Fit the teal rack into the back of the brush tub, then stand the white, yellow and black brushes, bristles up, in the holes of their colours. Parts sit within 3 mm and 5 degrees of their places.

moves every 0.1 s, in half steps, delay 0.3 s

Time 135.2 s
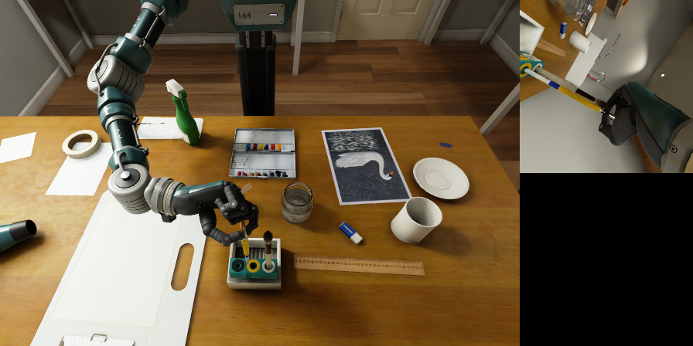C553 R491610300563507423577495563000t518537606i519554608m507545563r490543556l478542551e412600396

R508504502498500498500
R506506502
R502508502
R500510502
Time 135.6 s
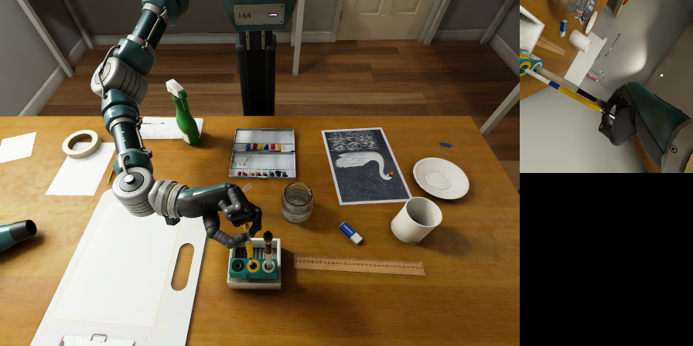C553 R493610300564505423577495563000t518537606i519554608m507545563r490543556l478542551e413601396

R502512502
R502510504
R502510504
R502510502
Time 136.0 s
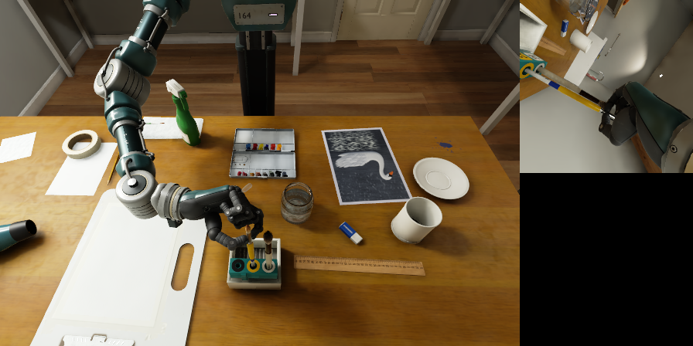C553 R493612300564504423577495563000t518537606i519554608m507545563r490543556l478542551e414603396

R502510502
R502510502
R502510504t502517490i504482485
R502510504
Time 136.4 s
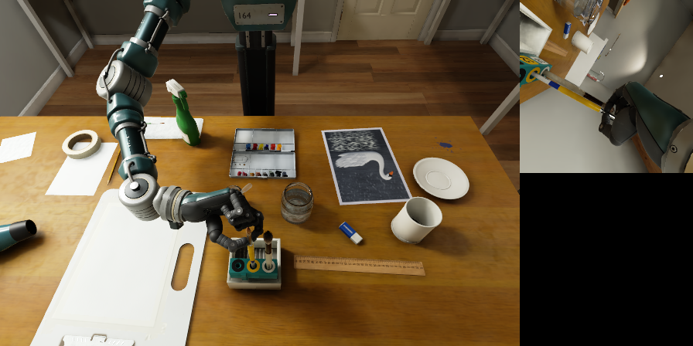C553 R493615300563504423577495563000t518537606i519554608m507545563r490543556l478542551e415604396

R502510504
R502510502
R502510502
R502510502
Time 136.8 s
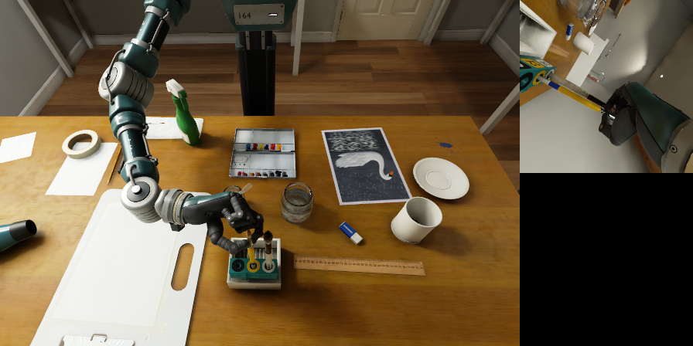C553 R493617300563504423577495563000t518537606i519554608m507545563r490543556l478542551e416605396

R502510504
R502510504
R502510502
R502510502
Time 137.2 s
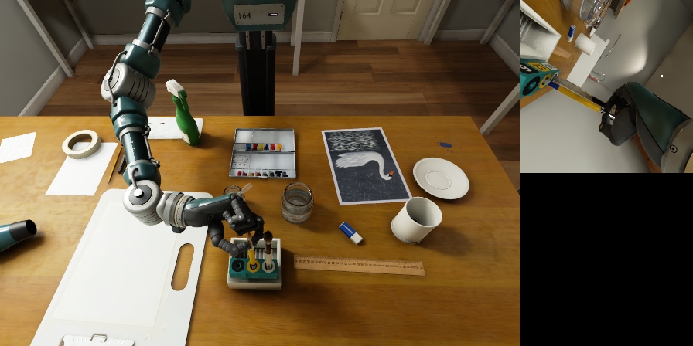C553 R493620300564504423577495563000t518537606i519554608m507545563r490543556l478542551e417605396

R502510502
R502510502
R502510502
R502510504
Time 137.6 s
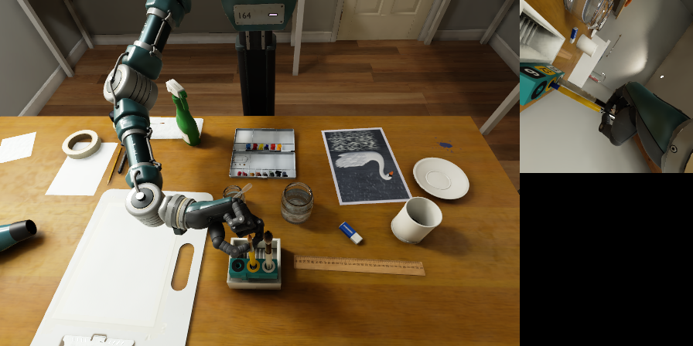C553 R493622300563504423577495563000t518537606i519554608m507545563r490543556l478542551e418606396

R502510504
R502508502
R502504502
R502502502
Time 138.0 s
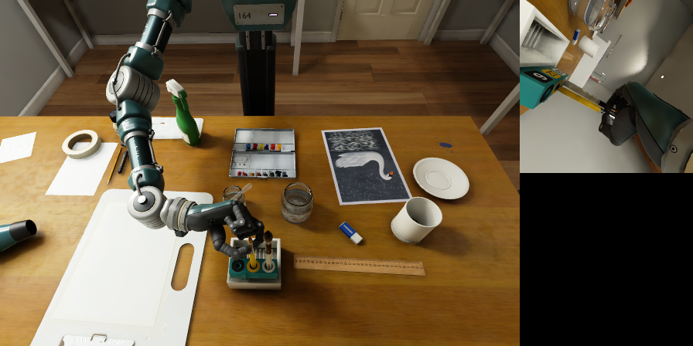C553 R493625300563504423577495563000t518537606i519554608m507545563r490543556l478542551e419607397

R500504504
R500504504
R502504502
R502504502
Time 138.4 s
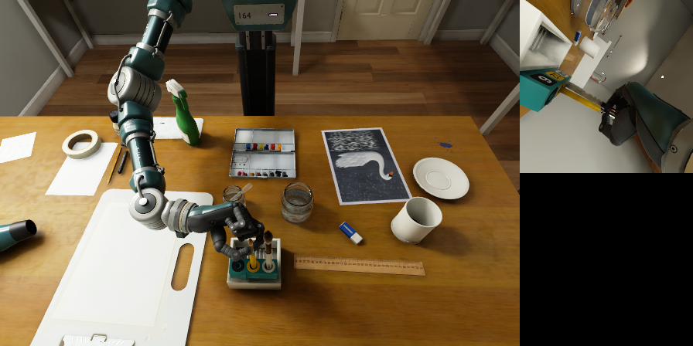C553 R493626300563504423577495563000t518537606i519554608m507545563r490543556l478542551e419608397

R502504502t503517491
R502498502
R502498502
hold
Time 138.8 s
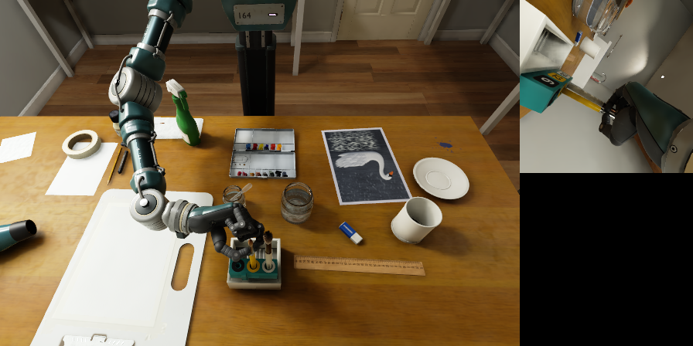C553 R493627300564504423577495563000t517537606i519554608m507545563r490543556l478542551e420608396

hold
hold
hold
R500500502t502512494i503486490
R498502502t501504499i501495498
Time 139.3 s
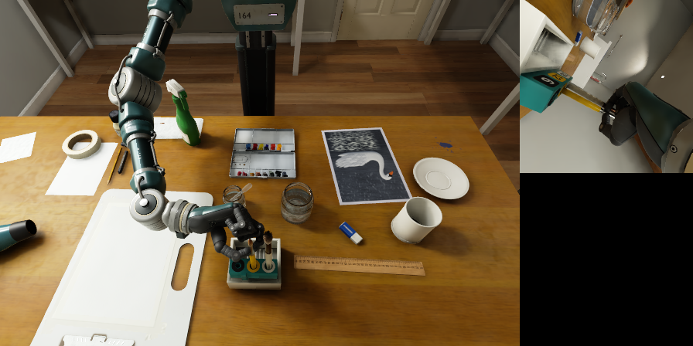C553 R493626300563504423577495563000t518537606i519554608m507545563r490543556l478542551e420608397

Rt500499500i500501500
R500504504t500499500
Rt500498499i500502499
Rt500498500i500502500
R500498506t500494501i499508500m500499502r500499502l500499501
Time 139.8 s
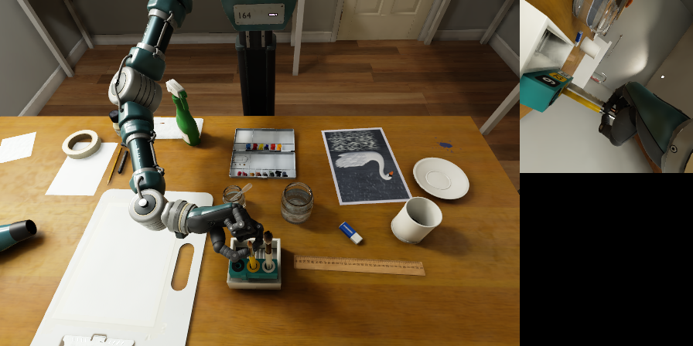C553 R492627300563504423577495563000t517535606i519555608m507545563r490543556l478542551e420608397

R496498508t500494500i499509500m500499506l501498503
R493498512t500496500i499507500r500498506l501498506
R489494517m500500506r500499504l500500504
R487494521m500500505l500499503
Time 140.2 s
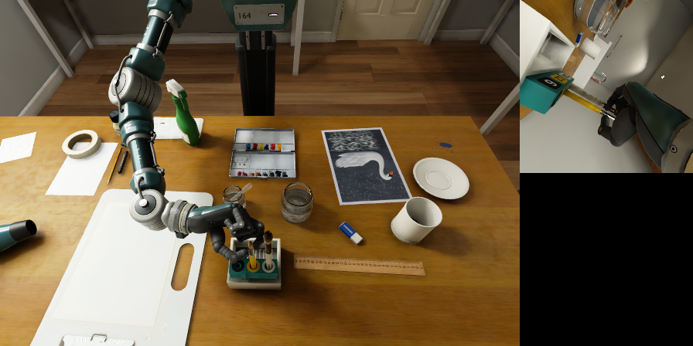C553 R492627300563504423577495563008t517530606i518562608m507544566r490542558l478541552e419608397

R485494523m500500504r500500502l500500502
R487496521
R491498517m500500501r500500502l500500502
R497500510r500500502
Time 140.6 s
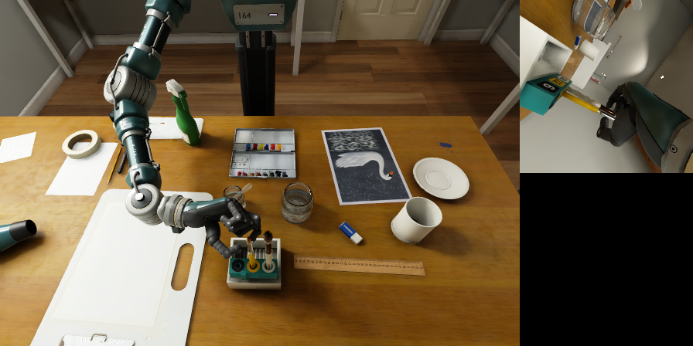C553 R489627304563504423577495563010t518529606i518565608m507543573r490541562l478539557e414609400

Rr500500502
Rl501500501
Rr500500501
hold
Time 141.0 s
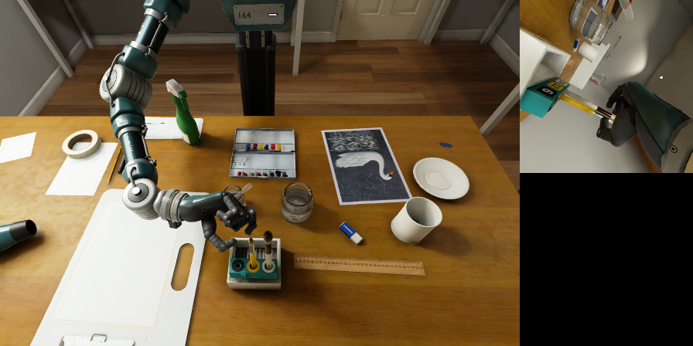C553 R487626306563504423577495563010t518529606i518565608m507543574r490541565l478539559e411609402

hold
hold
hold
hold
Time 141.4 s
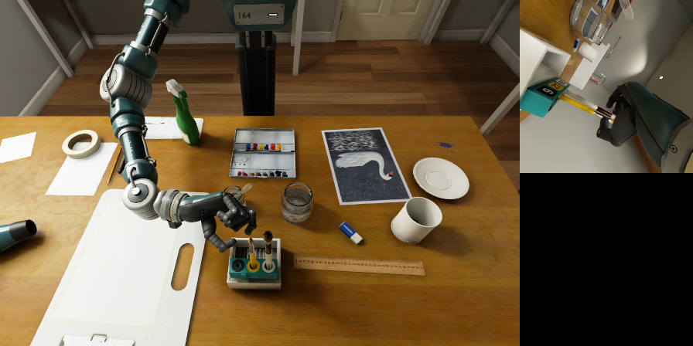C553 R487627306563504423577495563010t518529606i518565608m507543574r490541566l479539560e411609402

hold
hold
hold
hold
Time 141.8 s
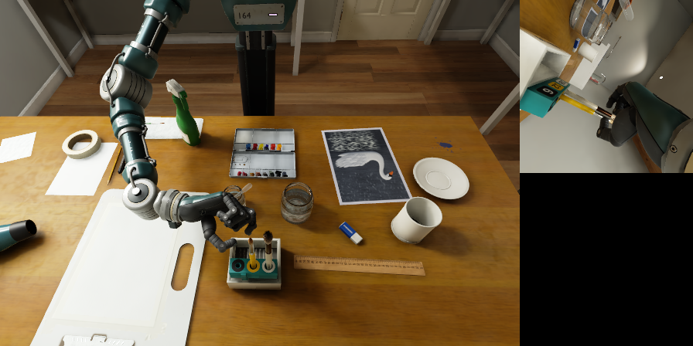C553 R487627306563504423577495563010t518529606i518565608m507543574r490541566l479539560e411609402

R509488510500510502500
R517476517502520506500
R523466525504526506500
R525460525504532506500
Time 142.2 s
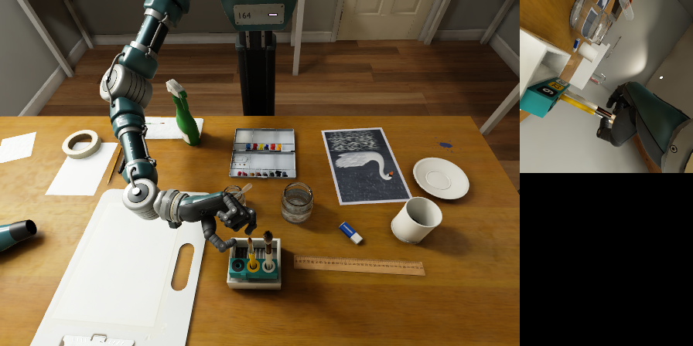C553 R488626306561505421579495561010t518529606i518565608m507543574r490541566l479539560e410609403

R527460525504534504500
R527456525502536504500
R529458523500536502500
R531462522500536500500
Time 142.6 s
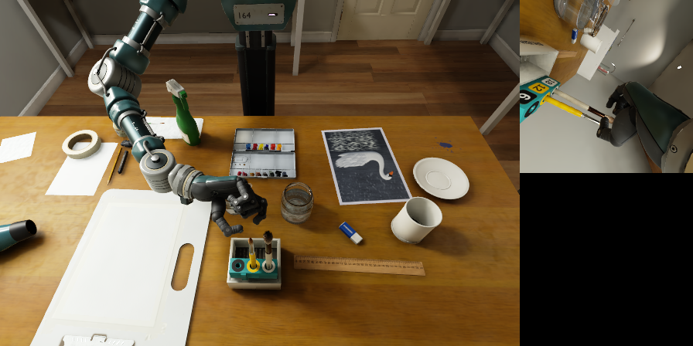C553 R492619310543510410590497543010t518529606i518565608m507543574r490541566l479539560e401606407

R535472520498536500500
R539480520496536498500
R545494520494532498500
R549506517494526498500
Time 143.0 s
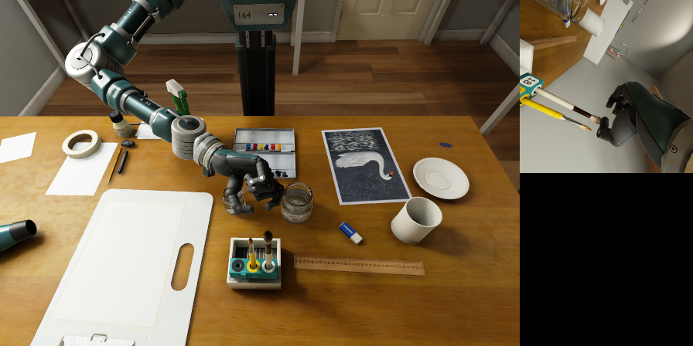C553 R498611314518510402598497518010t518529606i518565608m507543574r490541566l479539560e398592401

R543512512494520498500
R534512508494514498500
R518508505496508500500
R508502504e510502495
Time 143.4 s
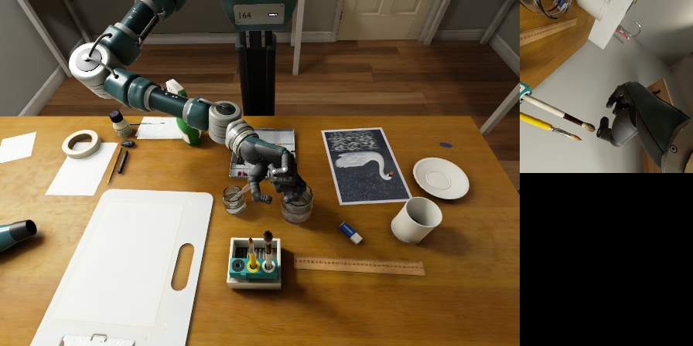C553 R506612317499506400600496499010t518529606i518565608m507543574r490541566l479539560e408595396

Re502496498
hold
hold
hold
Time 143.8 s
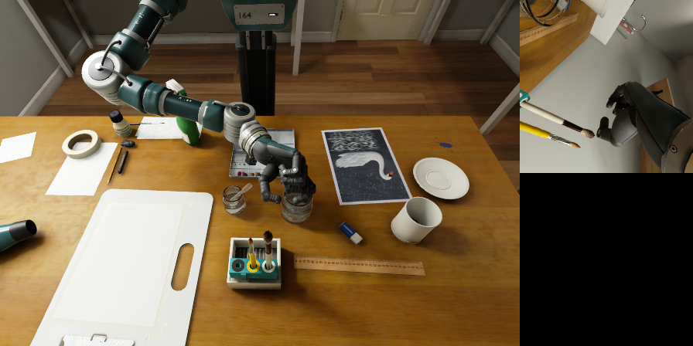C553 R508613318495504400600496495010t518529606i518565608m507543574r490541566l479539560e411596395

hold
R483502519502494502500t500501500i500498499
R462504538504486504500t500504499i500496498m500500499r500500499l500500499
R433506552508476508500t500501500i500499500m500500501r500499500l500499500
R415510555513470509500
R405514555515468511500r500500501
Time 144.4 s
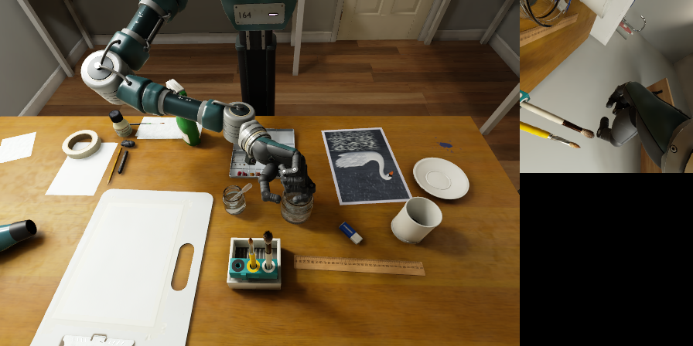C553 R506613320498505400600497498009t518529606i518564607m507543574r490541566l479539560e405595398

R403516557517466513500
R403518557519466515500
R403518557521468515500
R405520557523470515500
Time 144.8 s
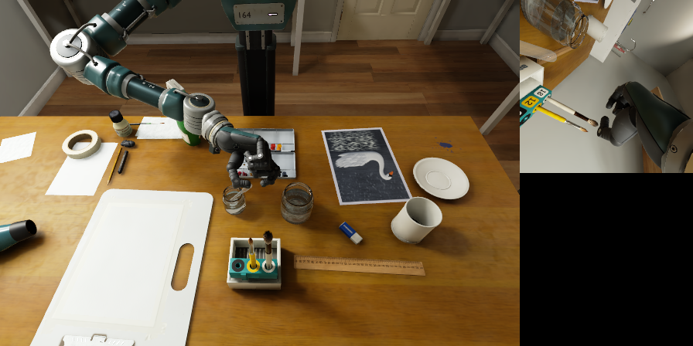C553 R489616331518515403598503519008t517530606i518564608m507543574r490540566l479539560e385586413

R405520557523472517500
R405524557523472517500e465464566
R407524559523472519500e473476561
R409526561523474521500e479478555
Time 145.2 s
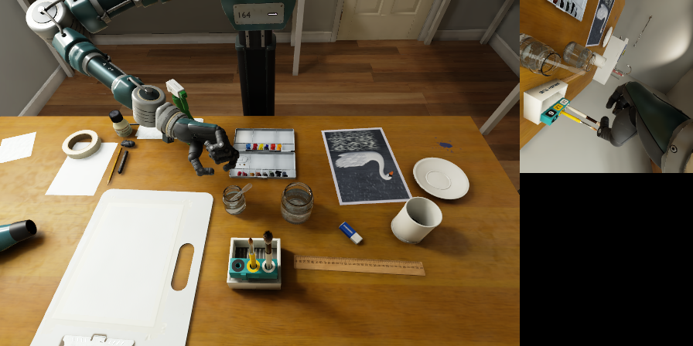C553 R469621344537531413591508541008t517530606i518564608m507543575r490540566l479539560e373576430

R411526563523476521500e484476545
R413528565523476523500
R417528564523476523500
R419528566523476525500
